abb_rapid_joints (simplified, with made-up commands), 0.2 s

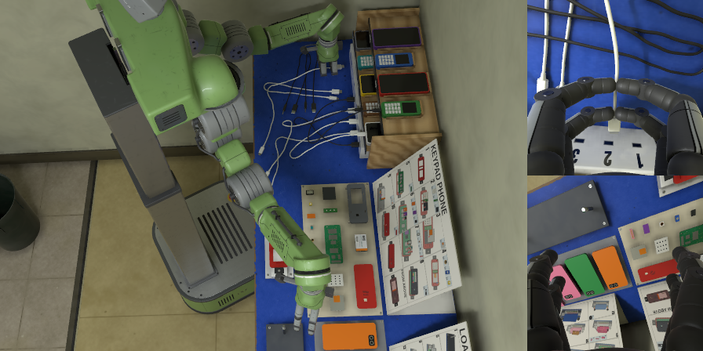R joints 88 -19 78 55 64 -152 -69, 99 -601 1007, 0 0 -100, 70 71 0, 126, tips 18 -74 147, 18 74 147, -18 74 147, -18 -74 147. L joints -8 18 26 46 145 109 42, 577 125 833, 0 0 -100, 36 93 0, 0, tips 18 7 131, 18 -7 131, -18 -8 130, -18 8 130. Torso joints 792. Base. Camera -124 -968 2527, 17 44 -88, 88 -47 -6
T_ROB_R: MoveAbsJ [87.7,-18.7,78.3,55.0,63.7,-152.1,-69.4], v10, fine, tool0;
T_ROB_R: g_MoveTo 126.1;
T_ROB_R: Set_thumb [18.4,-73.9,146.7];
T_ROB_R: Set_index [18.4,73.7,146.7];
T_ROB_R: Set_middle [-18.4,73.7,146.7];
T_ROB_R: Set_ring [-18.4,-73.7,146.7];
T_ROB_L: MoveAbsJ [-8.2,18.1,25.8,45.8,145.1,108.7,42.2], v10, fine, tool0;
T_ROB_L: g_MoveTo 0.0;
T_ROB_L: Set_thumb [18.3,7.3,130.7];
T_ROB_L: Set_index [18.4,-6.5,130.9];
T_ROB_L: Set_middle [-18.4,-8.0,130.4];
T_ROB_L: Set_ring [-18.4,7.9,130.3];
Set_torso [792.0];
Set_base [0.0,0.0,0.0];

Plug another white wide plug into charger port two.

T_ROB_R: Set_index [18.4,73.6,146.7];
T_ROB_R: Set_middle [-18.4,73.6,146.7];
T_ROB_R: Set_ring [-18.4,-73.6,146.7];
T_ROB_L: MoveAbsJ [-7.7,15.2,26.4,48.7,147.6,105.6,39.2], v60, fine, tool0;
T_ROB_L: Set_thumb [18.4,4.0,129.2];
T_ROB_L: Set_index [18.4,-1.1,128.2];
T_ROB_L: Set_middle [-18.4,-3.1,128.0];
T_ROB_L: Set_ring [-18.4,3.1,128.0];
Set_base [0.1,0.0,0.0];
